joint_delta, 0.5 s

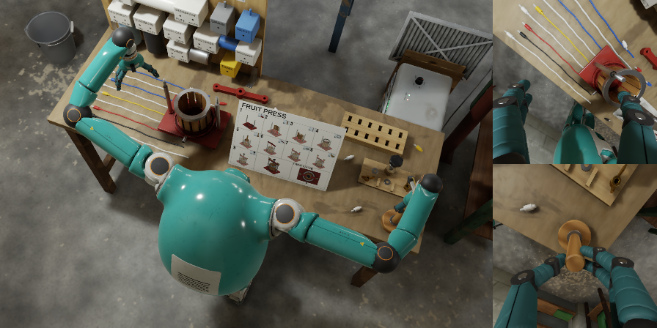R joints 122 126 -109 93 -79 92 -134, 292 -630 156, 0 1 -100, 55 -83 -1, 17, tips 0 -19 145, 12 15 146, -12 15 146. L joints 110 108 -67 98 -68 113 -30, 361 469 315, 1 0 -100, 64 -77 1, 126, tips 0 75 145, 12 -74 147, -12 -74 147. Torso joints 457. Base. Camera -499 -253 1771, 42 13 -90, 35 -94 3

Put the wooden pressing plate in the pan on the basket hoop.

R518440610441509623615485t500528486i500477490m500478490 L498499498500499498499500 B500500500
